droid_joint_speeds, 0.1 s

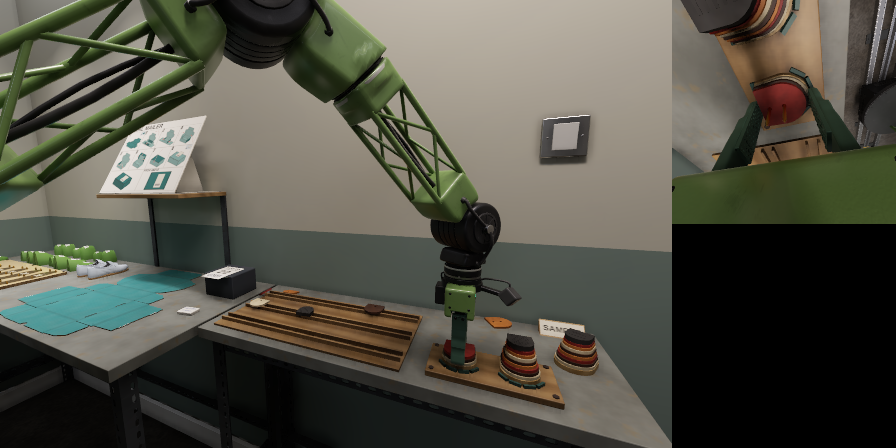R joints 17 50 86 0 44 50, 930 -268 32, -1 0 -100, -92 -40 1, 60. Torso joints 592. Base. Camera 408 -524 357, 65 75 -14, 76 -65 -2

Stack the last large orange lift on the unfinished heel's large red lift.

[0.00, -0.14, -0.06, 0.00, 0.21, 0.00, 0.34, 0.001, 0.000, 0.000, 0.00]
